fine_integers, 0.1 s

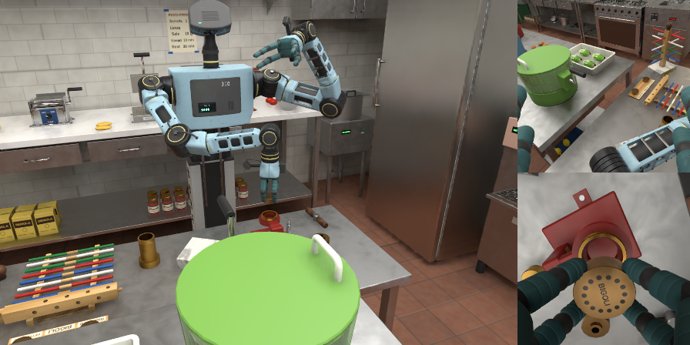R 449 96 168, -1 0 -100, -90 43 0, 25, tips 19 -20 130, 19 21 130, -19 22 131, -19 -21 131. L 407 135 620, 62 -72 -30, -78 -62 -10, 112, tips 19 66 131, 19 -66 131, -19 -66 131, -19 66 131. Base. Camera 1517 -309 733, -87 30 -38, 33 94 -1
44875,9585,16810,16700,-26537,-27,2498,1913,-1970,12992,1857,2148,13044,-1857,2162,13059,-1857,-2102,13057,40709,13470,62048,19774,-10455,15186,11170,1857,6612,13103,1857,-6615,13100,-1857,-6615,13100,-1857,6615,13100,0,0,0

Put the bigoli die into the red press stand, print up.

44874,9531,15893,16695,-26561,-34,1031,1837,205,12013,2057,-1447,11049,-1657,-1444,11060,-1657,1403,11158,40669,13464,62061,19768,-10448,15189,11170,1857,6612,13103,1857,-6616,13100,-1857,-6616,13100,-1857,6616,13100,3,-22,0
